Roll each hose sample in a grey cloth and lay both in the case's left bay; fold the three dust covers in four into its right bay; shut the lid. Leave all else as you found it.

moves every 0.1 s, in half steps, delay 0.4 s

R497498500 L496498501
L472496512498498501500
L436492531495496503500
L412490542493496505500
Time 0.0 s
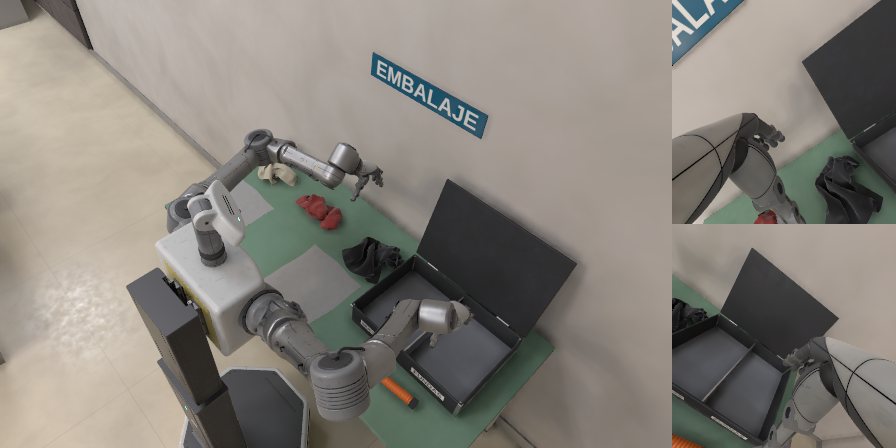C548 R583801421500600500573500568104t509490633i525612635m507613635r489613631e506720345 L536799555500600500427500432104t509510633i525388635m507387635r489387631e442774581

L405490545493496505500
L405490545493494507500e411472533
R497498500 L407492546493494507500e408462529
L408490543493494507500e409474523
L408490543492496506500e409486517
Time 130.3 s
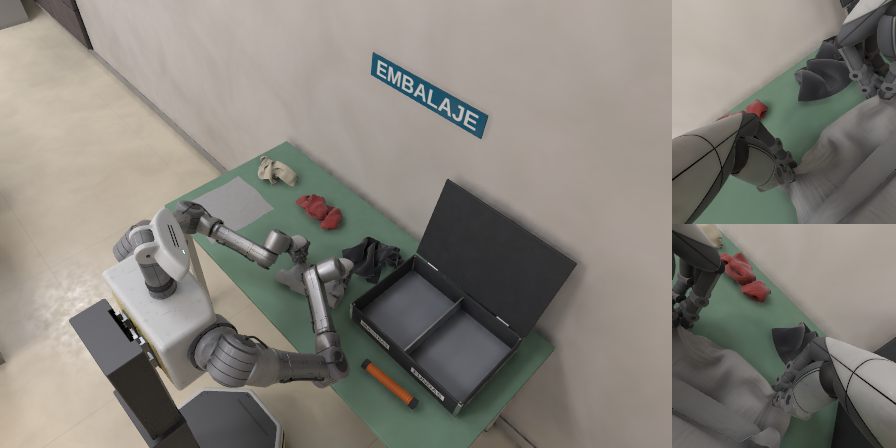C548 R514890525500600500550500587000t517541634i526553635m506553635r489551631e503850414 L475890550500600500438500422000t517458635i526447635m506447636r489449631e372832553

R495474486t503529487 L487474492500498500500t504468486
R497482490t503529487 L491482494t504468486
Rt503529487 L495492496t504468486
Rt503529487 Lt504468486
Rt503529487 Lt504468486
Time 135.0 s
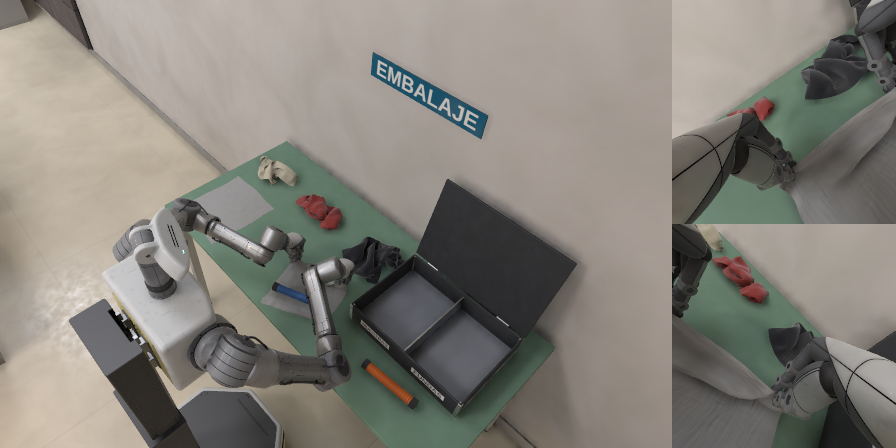C548 R516889524500600500550501587000t517541634i526553635m506553635r489551631e503850414 L472889551499600499440499420000t517457635i526446636m506447636r489449631e371831553

R509506506502508499500t503529487 L517504520500508500500t504469486
R509506506502508499500t503529487 L517504520502508499500t504468486
R508504504500508500500t503529487 L515504518502508499500t504469486
R510502503500508500500t503529487 L514502517500508500500t504469486
R508500501500508500500t503529487e501494512 L516500516500508500500t504469486
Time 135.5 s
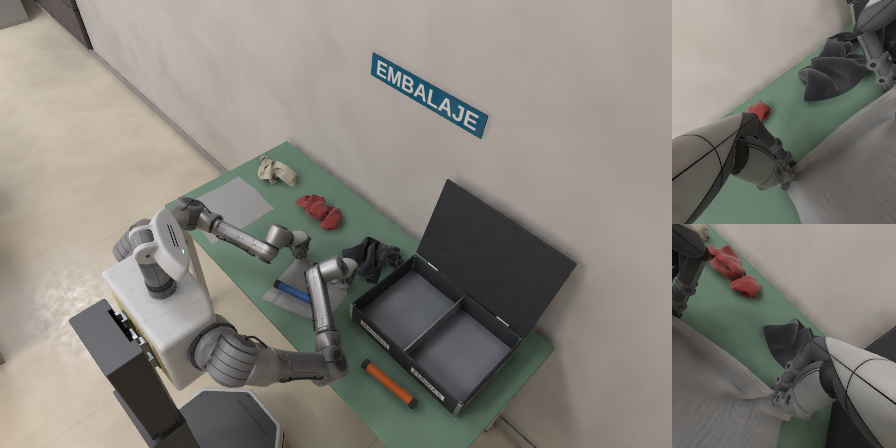C548 R519891526500600500556500583000t517541634i526553635m506553635r489551631e501850417 L477891557499600500435499424000t517457635i526446636m506447636r489449631e374829555

R507500503500508500500t503529487e503494510 L515500514502508499500t504469486
R507500503500506500500t503529487 L514500512502508499500t504469486
R506498501502506499500t503529487 L514500512500508500500t504469486
R506498501502508499500t503529487 L513498515500506500500t504469486
R506500501500508500500t503529487 L514498512500506500500t504469486
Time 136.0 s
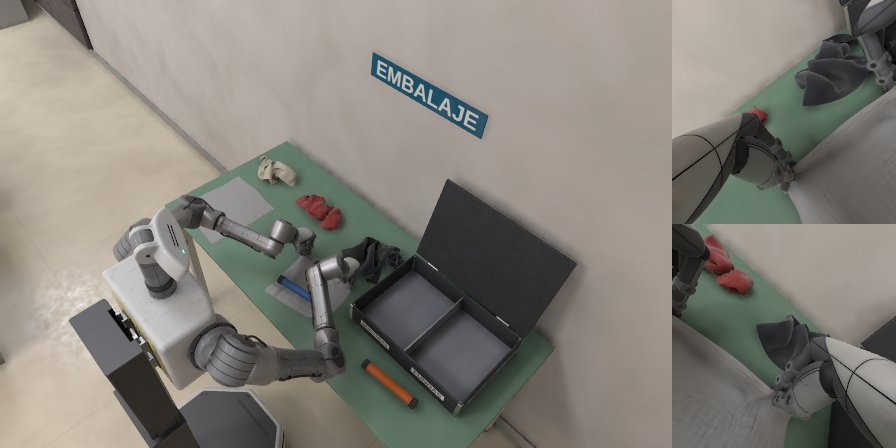C548 R521892528500600500562500578000t517541634i526553635m506553635r489551631e500850420 L482892562499600500429499429000t517457635i526446636m506447636r489449631e376828555

R506498501500508500500t503529487 L514498512502508499500t504469486
R506498501500506500500t503529487 L515500514502508499500t504469486
R506498501500506500500t503529487 L514500512500508500500t504469486
R506500501500506500500t503529487 L510500510500506500500t504469486
R502506499t503529487 L505504507t504469486
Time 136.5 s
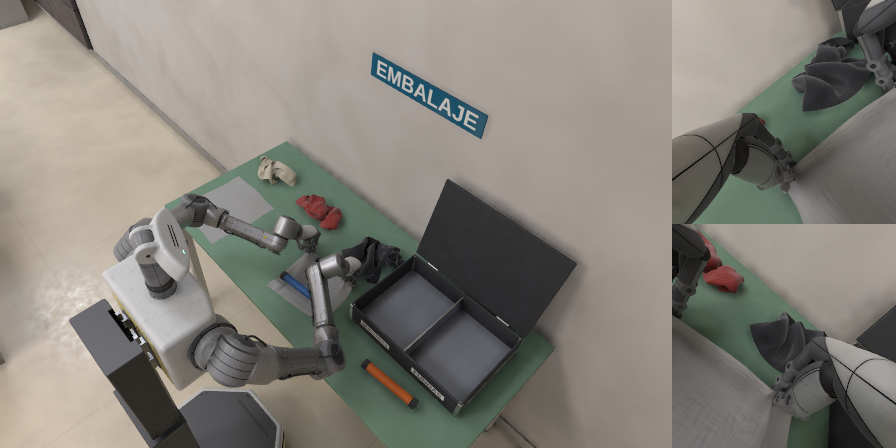C548 R523893529500600500567500574000t517541634i526553635m506553635r489551631e499850422 L486893565499600500425499434000t517457635i526446636m506447636r489449631e379826556

R500508497t503529487 L501508502t504469486
R499510496t503529487 L499510498t504469486
R499508496t503529487 L499508498t504469486e506500498
Rt503529487 Lt504469486
Rt503529487 L498500501t504469486
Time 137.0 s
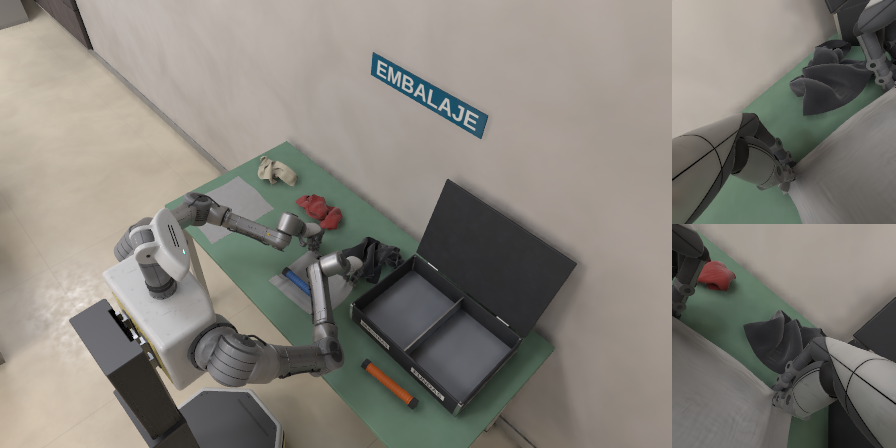C548 R524894530500600500571500571000t517541634i526553635m506553635r489551631e498850424 L489894568499600500422499438000t517457635i526446636m506447636r489449631e381826555

Rt503529487 Lt504469486
Rt503529487 Lt504469486
Rt503529487 Lt504469486
Rt503529487 Lt504469486
R500500497t503529487 Lt504469486
R499504498t503529487 L499502498t504469486
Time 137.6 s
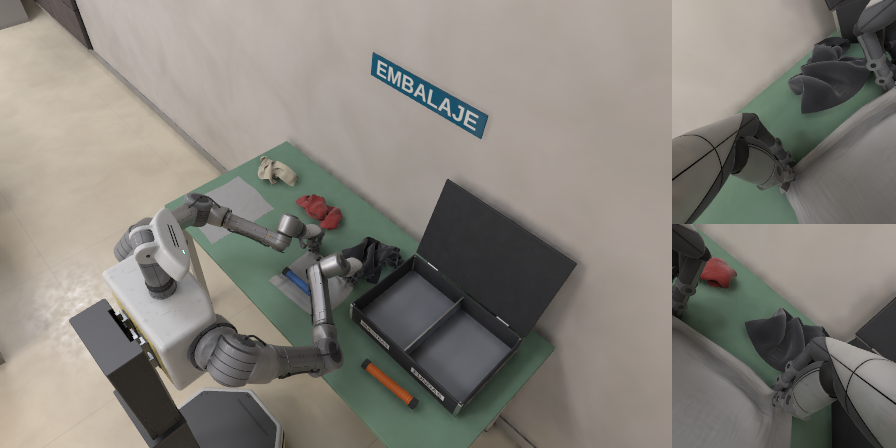C548 R524895530500600500571500571000t517541634i526553635m506553635r489551631e498850423 L489895568499600500422499438000t517457635i526446636m506447636r489449631e381826555

R499504498t503527489i495484493m500493496r500502500 L499504498t503471487i495516493m500508495r500499500
Rt501513495i498497498m500503499r500510501 Lt501486493i498503498m501498498r500490501
Rt498494499i500514501m501518501r500522502 Lt498507498i500486500m501484499r500479501
Rt497484500i500522500m500522500r500523500 Lt497518499i501479500m501478500r500476500
Rt497479501i500522500m500520500 Lt496522500i499478500m500480500
Rt498486500i499514499r500508499 Lt497515500i500487499m500488500
Rt499495500i499505500m500503500 Lt499505500i500496499m500496500
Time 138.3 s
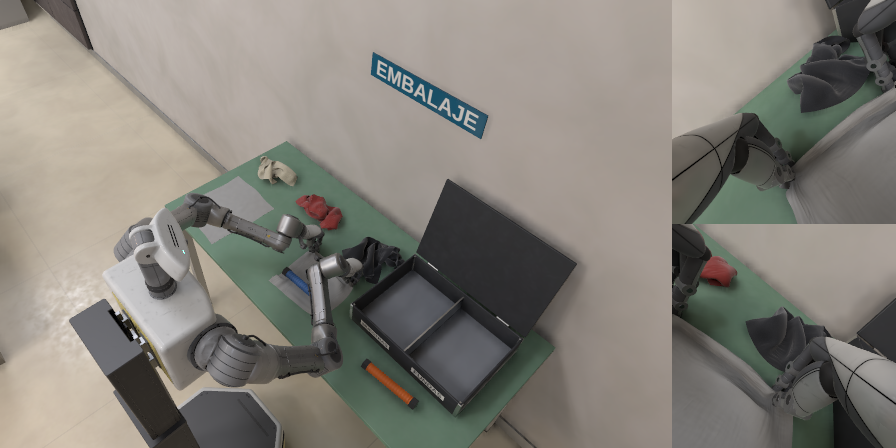C548 R524896530500600500571500571000t517543633i525557636m506558635r489560632e497850424 L489896568499600500422499438000t518456634i525442636m506443635r489440632e381826555

R499498498r500501500
Rt500501500i500499500
Rt500501500
hold
hold
